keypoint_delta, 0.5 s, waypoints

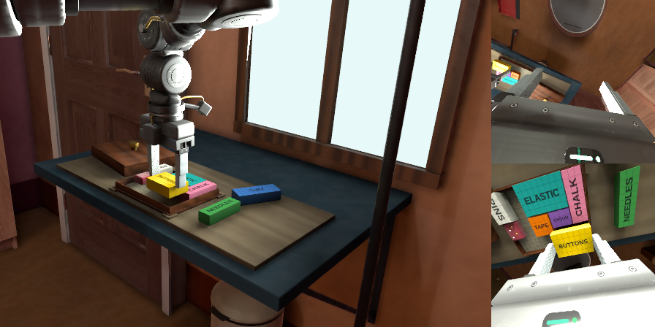R -142 329 812, 0 100 1, 76 1 -64, 71. L -516 69 814, 0 100 0, -91 0 42, 110. Camera 407, 2 34 94, 100 -5 0

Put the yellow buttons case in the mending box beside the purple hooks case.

R501509501504500495497499501 L500500500499500500499500501
